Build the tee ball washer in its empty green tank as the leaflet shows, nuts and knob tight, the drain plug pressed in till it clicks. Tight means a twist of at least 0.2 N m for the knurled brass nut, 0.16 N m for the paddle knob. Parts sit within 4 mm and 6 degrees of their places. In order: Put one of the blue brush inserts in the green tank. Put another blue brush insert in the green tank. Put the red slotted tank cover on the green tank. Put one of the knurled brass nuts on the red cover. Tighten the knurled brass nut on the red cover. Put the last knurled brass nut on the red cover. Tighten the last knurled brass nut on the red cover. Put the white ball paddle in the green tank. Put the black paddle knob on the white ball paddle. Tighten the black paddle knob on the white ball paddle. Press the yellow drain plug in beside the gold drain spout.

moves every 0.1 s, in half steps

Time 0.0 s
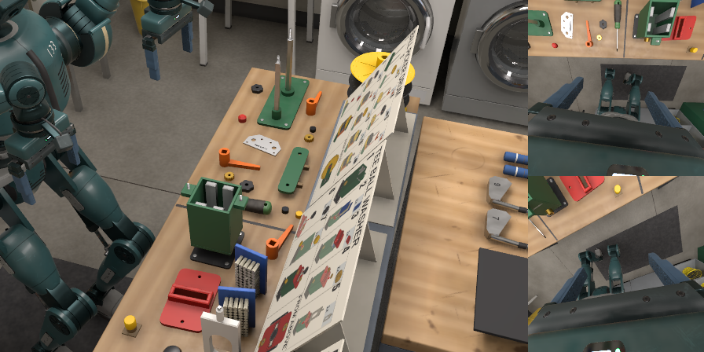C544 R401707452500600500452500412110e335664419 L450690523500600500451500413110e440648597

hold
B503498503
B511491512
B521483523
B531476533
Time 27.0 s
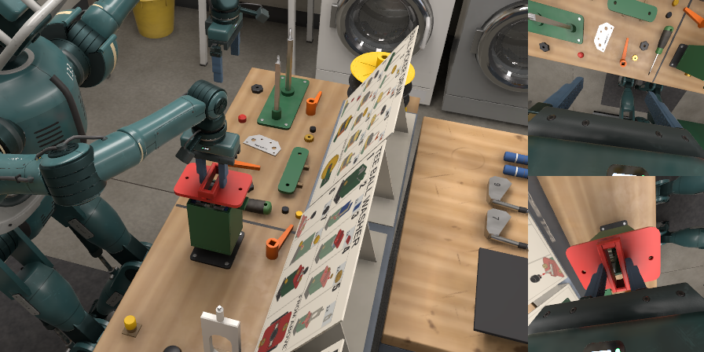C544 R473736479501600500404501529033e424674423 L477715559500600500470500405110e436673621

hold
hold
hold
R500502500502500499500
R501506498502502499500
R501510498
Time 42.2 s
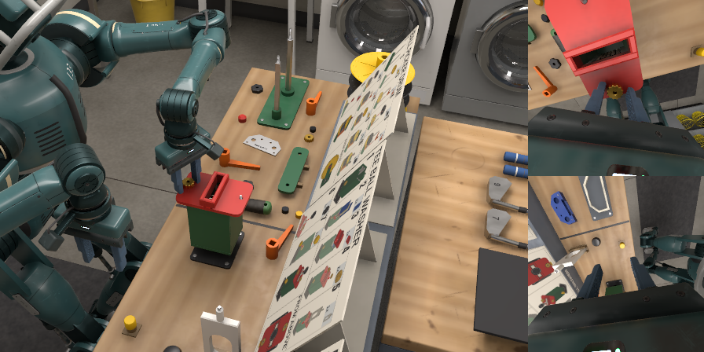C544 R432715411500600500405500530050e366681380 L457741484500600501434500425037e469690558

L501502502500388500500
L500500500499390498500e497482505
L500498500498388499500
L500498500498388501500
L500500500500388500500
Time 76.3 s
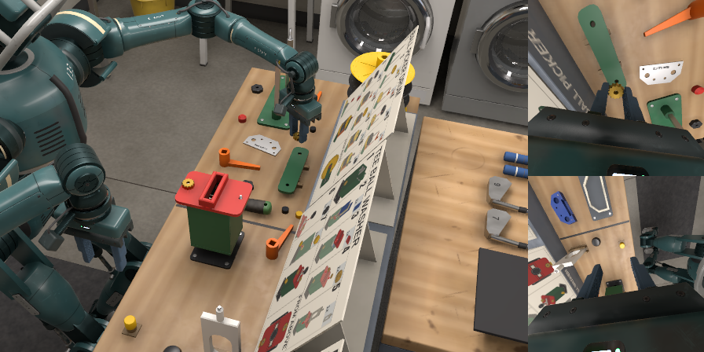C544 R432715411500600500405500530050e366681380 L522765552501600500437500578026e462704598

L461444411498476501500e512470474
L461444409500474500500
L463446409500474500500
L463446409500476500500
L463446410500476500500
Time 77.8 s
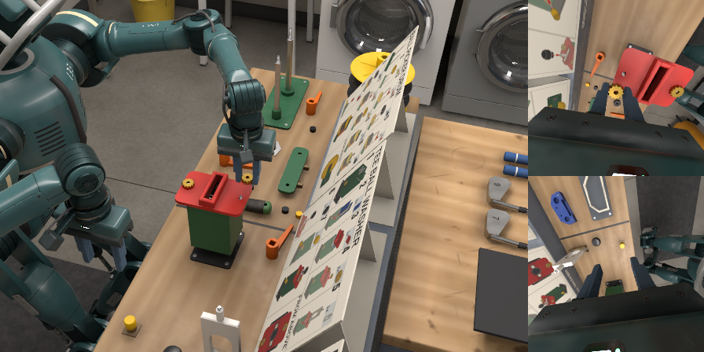C544 R432715411500600500405500530050e366681380 L489733477501600500402501520026e467686550

L482518457500490500500
L492516479
L498508492
L499504498
hold
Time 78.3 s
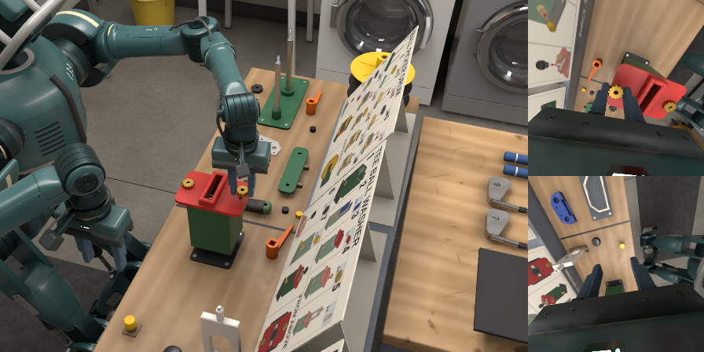C544 R432715411500600500405500530050e366681380 L487735473500600500401500517026e466687545

L500500500500498500500
hold
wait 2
L499502502
L497506505
L496508507500502500500
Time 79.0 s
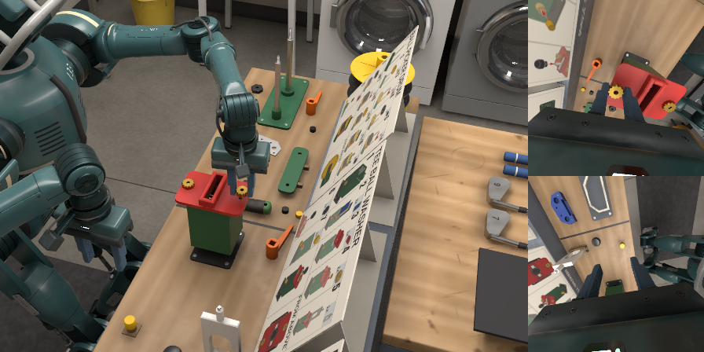C544 R432716411500600500405500530050e366681380 L487736473500600500401500517026e466688545

L496508507
L497510505
L497510505
L499510504
L499510502
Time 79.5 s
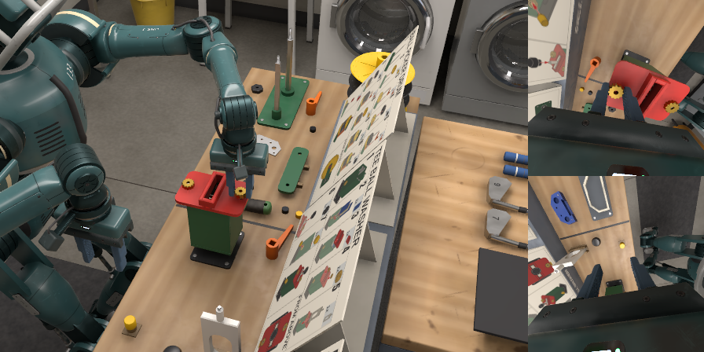C544 R432716411500600500405500530050e366681380 L486738474500600500401500517026e467689547

L500510500
L500510500
L500510500
L500500500
hold
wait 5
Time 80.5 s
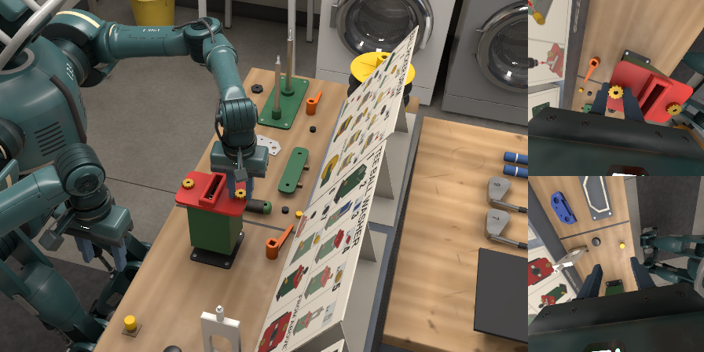C544 R432716411500600500405500530050e366681380 L486740475500600500401500517026e467689547

L499502498500508500500
L499502498500546500500
L499502498500588500500
L499502498500610500500
L499502498500614500500
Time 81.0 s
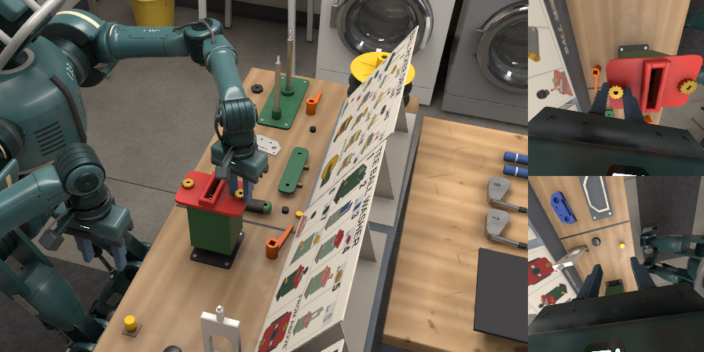C544 R432715411500600500405500530050e366681380 L486740475500600500417500556026e467690547

L499502498501616502500
L499502498501616502500
L499502498501616502500
L499502498502616499500
L499502498502616499500
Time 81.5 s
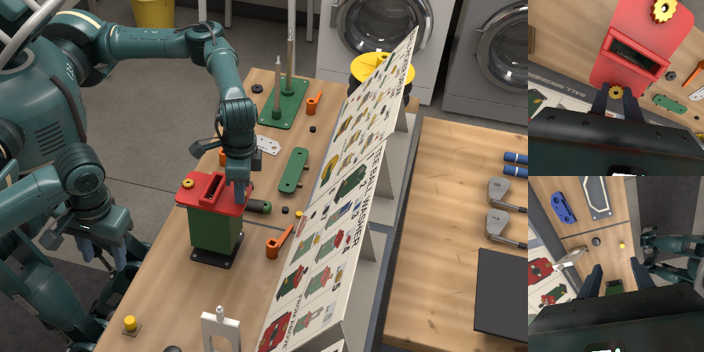C544 R432715411500600500405500530050e366681380 L486740475500600500516500599026e468692548

L499502498501616502500
L499502498501616502500
L499502498502616501500
L499502496500616500500
L499502496501616502500
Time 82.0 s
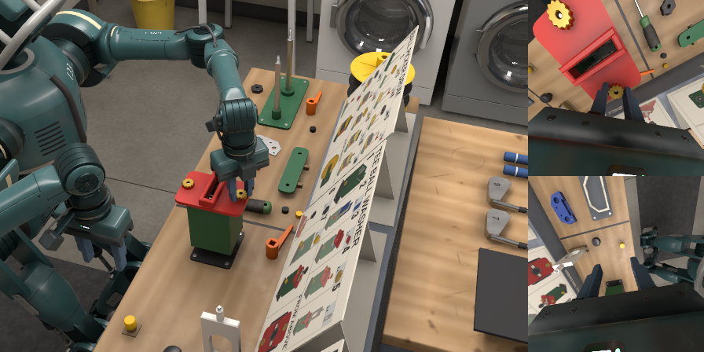C544 R432715411500600500405500530050e366681380 L486740475500600500593500536026e468693547

L499502496501616502500
L499502496501616502500
L499502496501616502500
L499502496501616502500
L499502496501616502500
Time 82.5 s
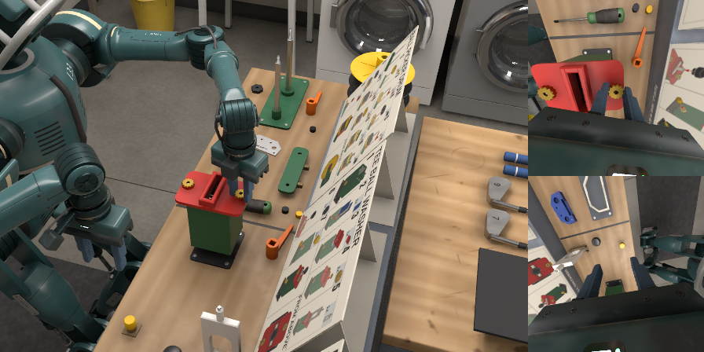C544 R432715411500600500405500530050e366681380 L487740475501600500578500437026e468694547

L497502497501614502500
L497502497501614504500
L497502497501616504500
L497502497502616501500
L498502499502616501500
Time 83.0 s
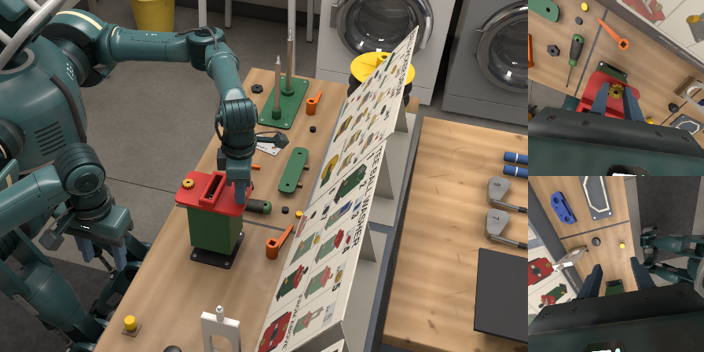C544 R432715411500600500405500530050e366681380 L487740475500600500496500400026e468695547

L498504499502616501500
L498504499502608501500
L498502499502570501500
hold
hold
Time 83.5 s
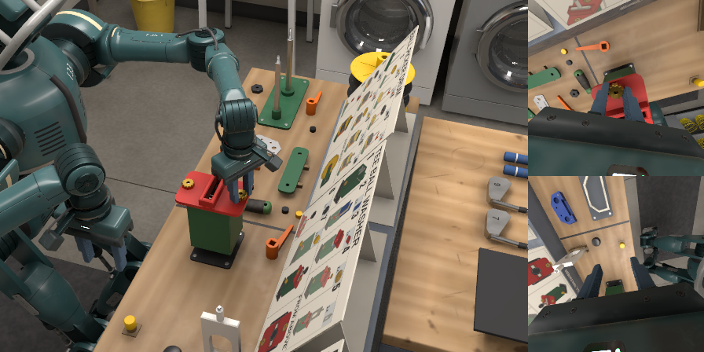C544 R432716411500600500405500530050e366681380 L487740475500600500424500436026e468695547

hold
L498504499500500500511
hold
hold
hold
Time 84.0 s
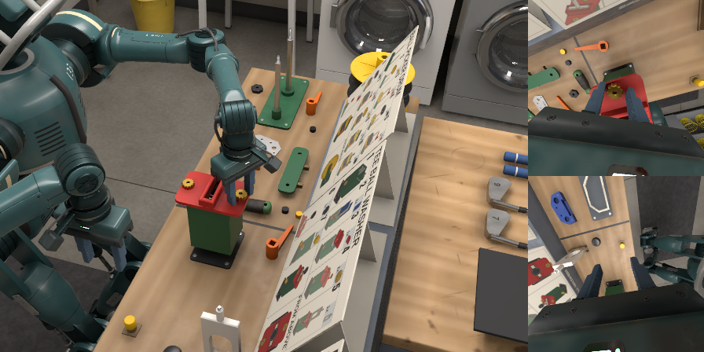C544 R432716411500600500405500530050e366681380 L486741474500600500423500436037e468696547

L500498500500476500500
L500498500500432500500
L500500500500400500500
L502500499500388500500
L502500499499386498500
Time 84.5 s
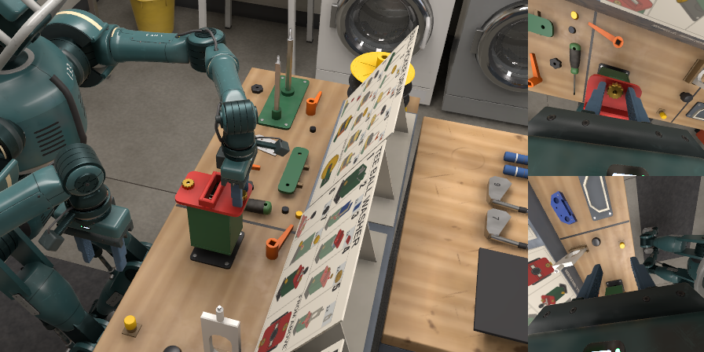C544 R432715411500600500405500530050e366681380 L486740474500600500485500401037e468695547

L500500500499388498500
L498500501499388498500
L501500502500386500500
L500500500500386500500
L500500500499388498500
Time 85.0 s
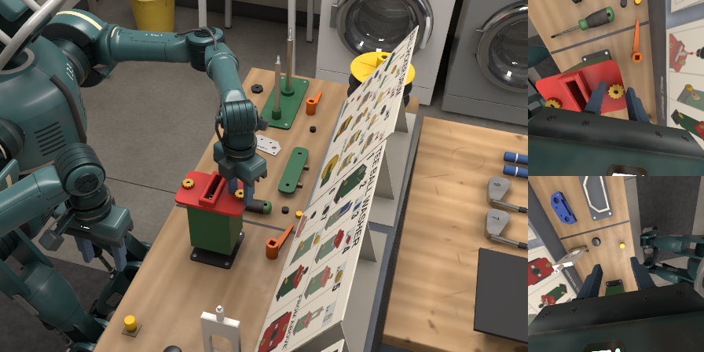C544 R432715411500600500405500530050e366681380 L486741474500600501577501436037e468695547

L500500500499388498500
L500500500498386499500
L500500500498386499500
L500498500500388500500
L500498500500388500500
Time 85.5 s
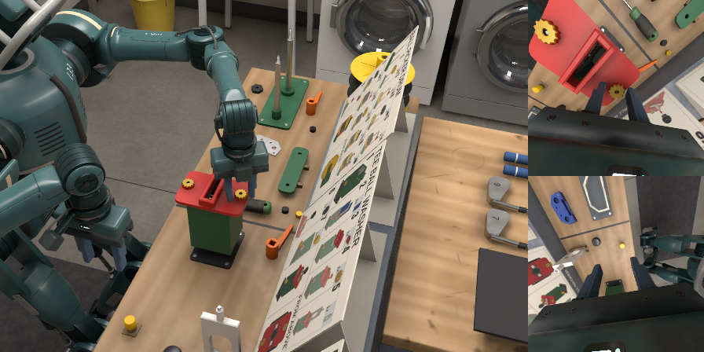C544 R432715411500600500405500530050e366681380 L486740474500600500595500532037e468694547

L500500500499388498500
L500500500499386498500
L500500500499388498500e499488502
L500500500499386498500
L500500500498388501500
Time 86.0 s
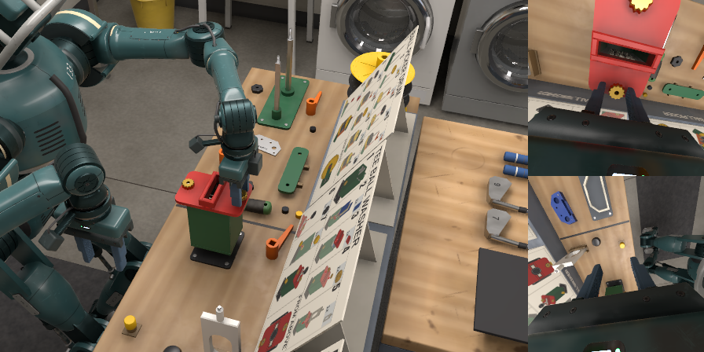C544 R432715411500600500405500530050e366681380 L486740474500600500521500598037e467692547

L500500500498388501500
L502500499500386500500
L500498500499386498500
L500498500499388498500
L500500500500388500500
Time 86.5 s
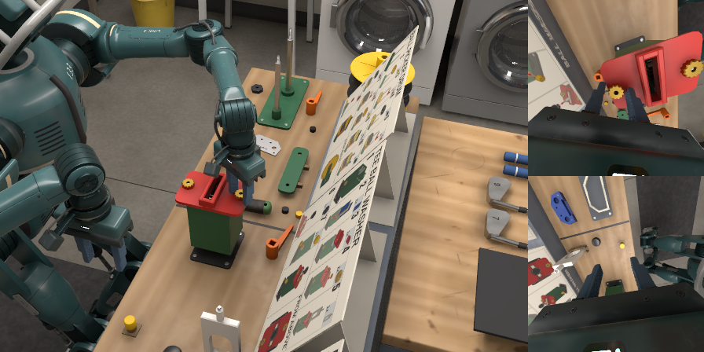C544 R432715411500600500405500530050e366681380 L486740474501600500427501569037e467691548

L500500500500388500500
L500500500500412500500
L500500500500456500500
hold
hold
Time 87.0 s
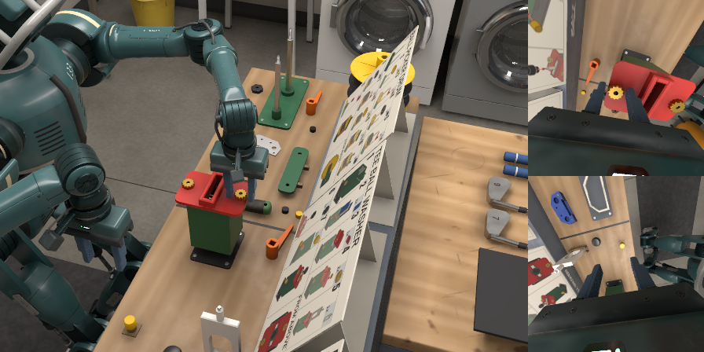C544 R432716411500600500405500530050e366681380 L486740474500600500403500525037e467690547

L500500500500500500463
hold
hold
hold
L500500500500526500500
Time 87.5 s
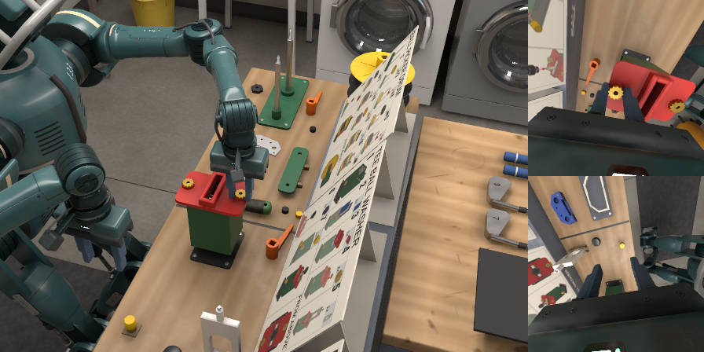C544 R432715411500600500405500530050e366681380 L486740474500600500403500525026e467690547

L500500500500570500500
L500500500500602500500
L500500500500612500500
L502500499501614502500
L502500499501614502500
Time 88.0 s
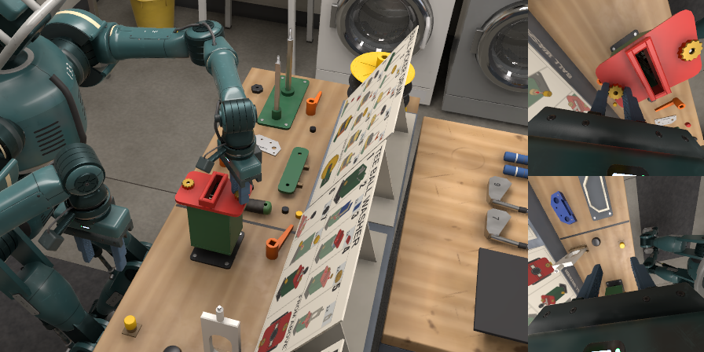C544 R432715411500600500405500530050e366681380 L486740475500600500463500593026e467691547

L502500499500614500500
L502500499500614500500
L501500498500614500500
L501502498500614500500
L501502498502614499500
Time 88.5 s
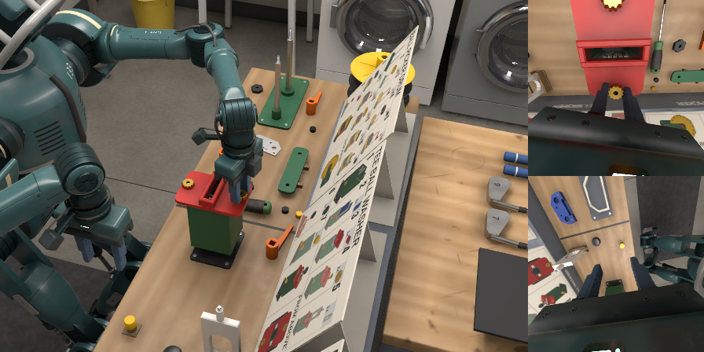C544 R432715411500600500405500530050e366681380 L486740475500600499561501579026e468693548

L501502496502614499500
L501502496500616500500
L501502496500616500500
L501502496501614502500
L498502494501614502500
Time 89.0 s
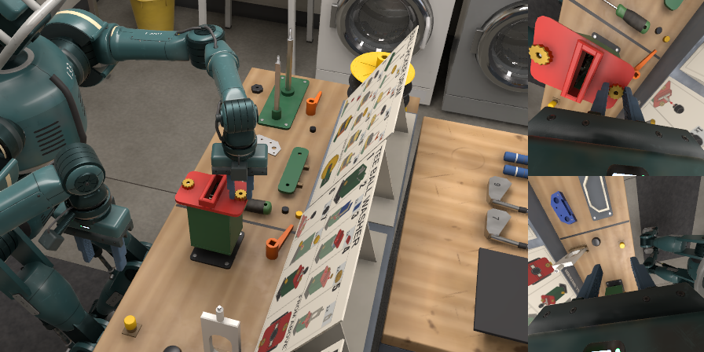C544 R432715411500600500405500530050e366681380 L487740475500600500599500487026e468694547

L498502494501616502500
L498502494499616502500
L497502495499616502500
L497502495501616502500
L497502497501616502500
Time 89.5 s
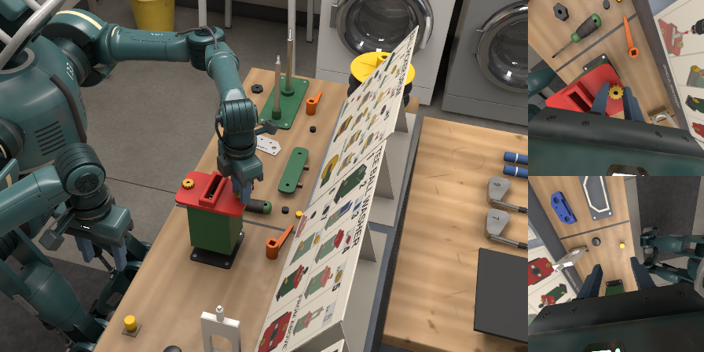C544 R432715411500600500405500530050e366681380 L487740475501600500539500408026e468695547

L497502497501616502500
L497502497501614504500
L495502497503614503500
L495502497502614501500
L496502499502616501500
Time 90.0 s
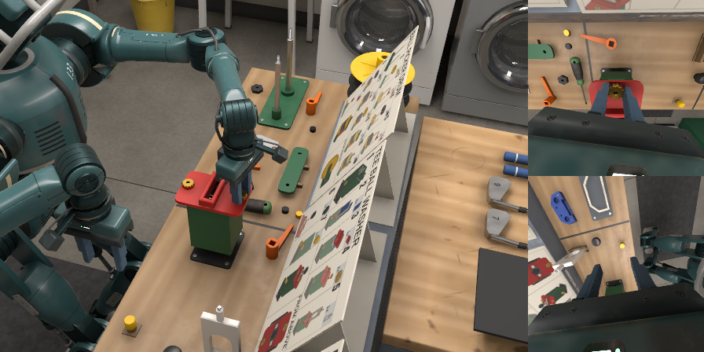C544 R432716411500600500405500530050e366681380 L487740475501600500440500420025e468695547

L496502499502590501500
L498502499502546501500
hold
L498502499500502500500
hold
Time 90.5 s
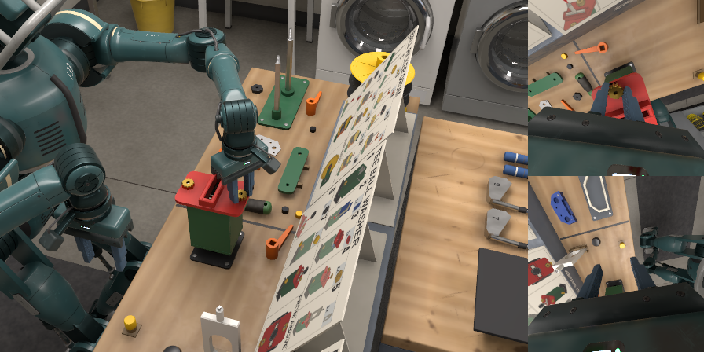C544 R432716411500600500405500530050e366681380 L487740474500600500419500442025e468696547

hold
L498502501500500500512
hold
hold
L500500500
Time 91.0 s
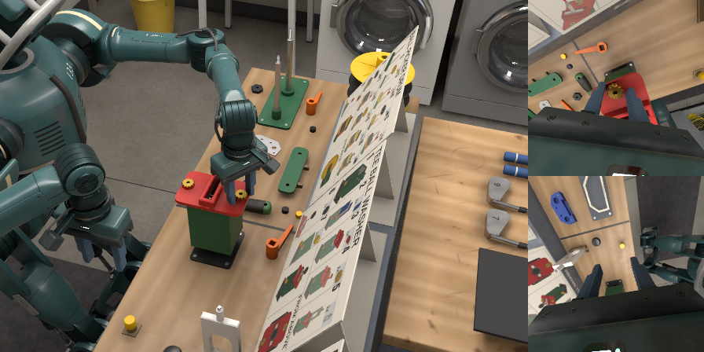C544 R432716411500600500405500530050e366681380 L486741474500600500419500442037e468696547

L500500500500474500500
L500498500500430500500
L500498500500398500500
L500500500500386500500
L500500500500386500500
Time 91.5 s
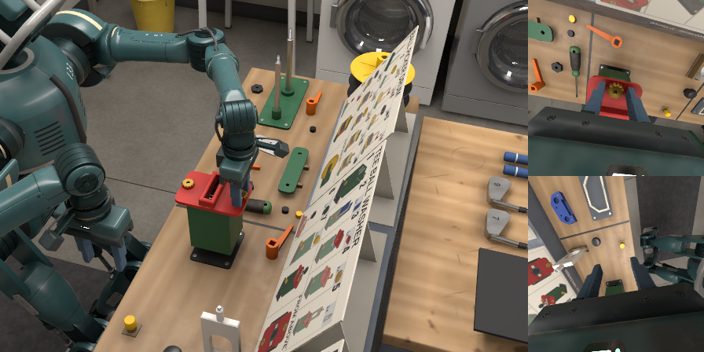C544 R432715411500600500405500530050e366681380 L486741475500600500469500405037e468695547

L500500500499386498500
L500500500499386498500
L500500500499386498500
L500500500500386500500
L500500500500386500500
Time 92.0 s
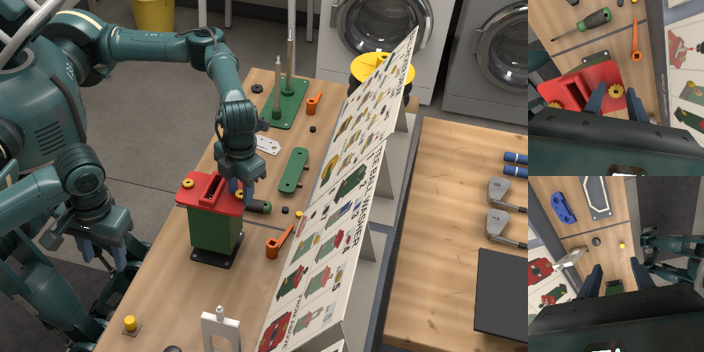C544 R432715411500600500405500530050e366681380 L486741474500600500566500425037e468695547

L500500500499386498500
L500500500499384498500
L500500500498384499500
L500500500498386499500
L500500500500386500500
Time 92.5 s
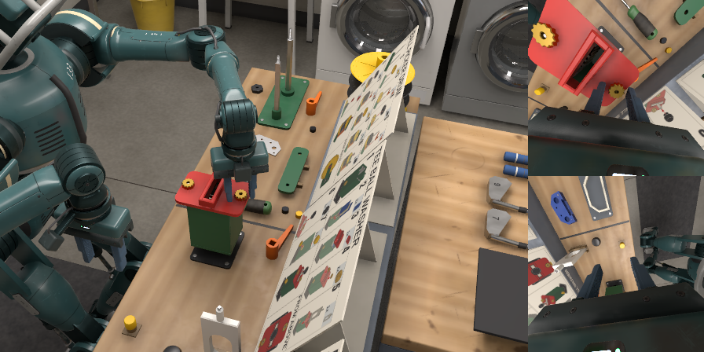C544 R432715411500600500405500530050e366681380 L486740475500600500596500529037e468694547

L500500500500386500500
L500500500500386500500
L500500500499386498500e499490502
L500500500499384498500
L500500500499384498500
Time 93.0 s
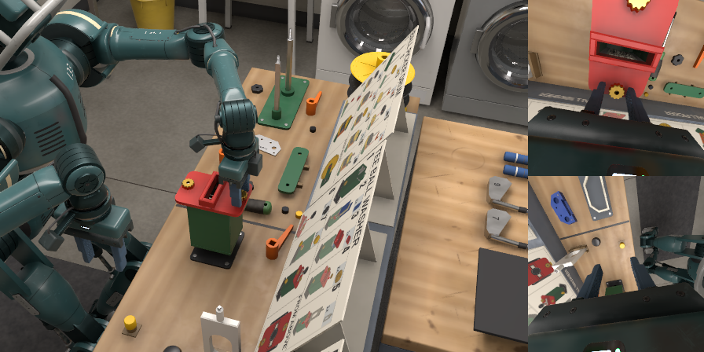C544 R432716411500600500405500530050e366681380 L486741474500600500523500597037e468693547

L500500500500386500500
L500500500500386500500
L500500500499386498500
L500500500499386498500
L500500500499384498500
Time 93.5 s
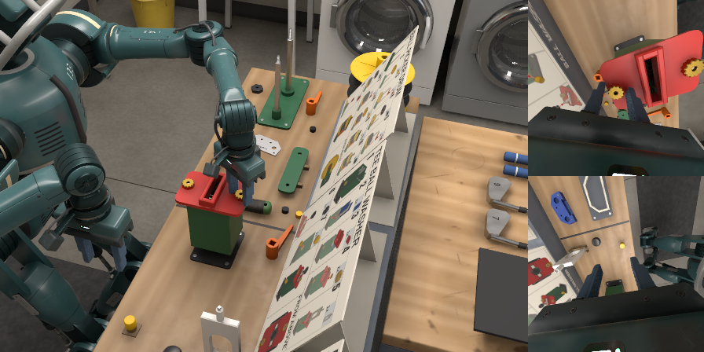C544 R432715411500600500405500530050e366681380 L486741475500600500428500569037e467691547

L500500500498384501500
L500500500498410501500
L500500500500456500500
L500500500
hold
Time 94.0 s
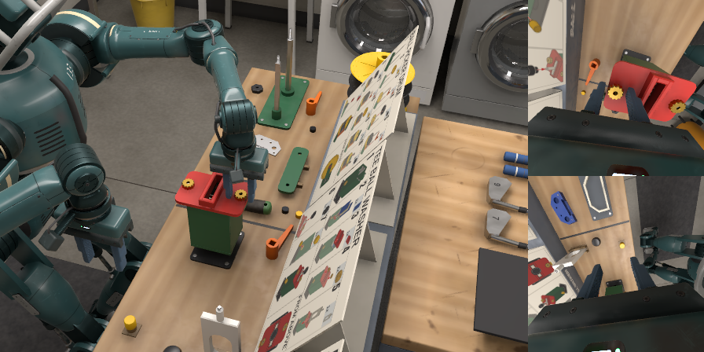C544 R432716411500600500405500530050e366681380 L486741474500600500403500525037e467691547

L500500500500500500463
hold
L500500500
hold
hold
hold
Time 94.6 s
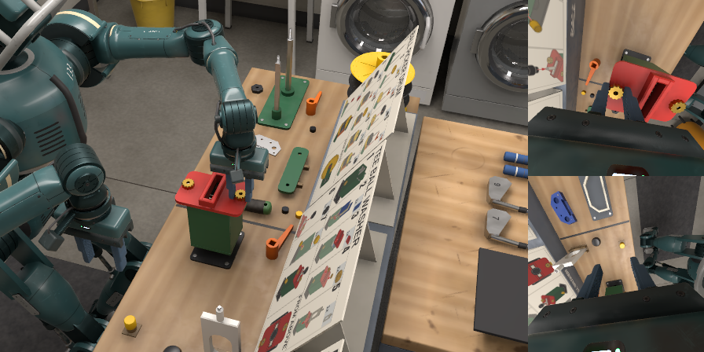C544 R432716411500600500405500530050e366681380 L486741474500600500403500525025e467691547

L500500500500524500500
L500500500500568500500
L500500500501602502500
L500500500501614502500
L500500500501614502500
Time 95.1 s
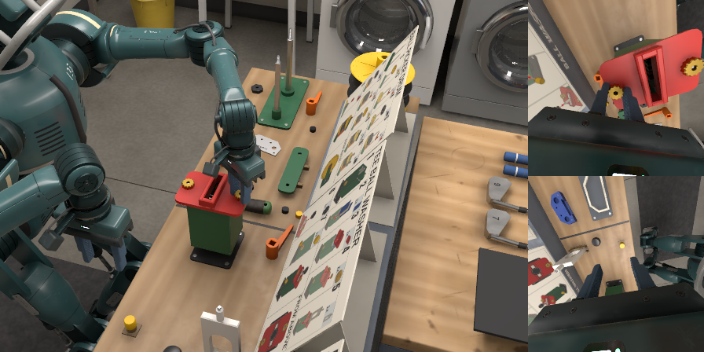C544 R432715411500600500405500530050e366681380 L486741475500600500445500583025e467692548

L502500499502614501500
L502500499502614499500
L501500498500614500500
L501500498500614500500
L501500498500614500500
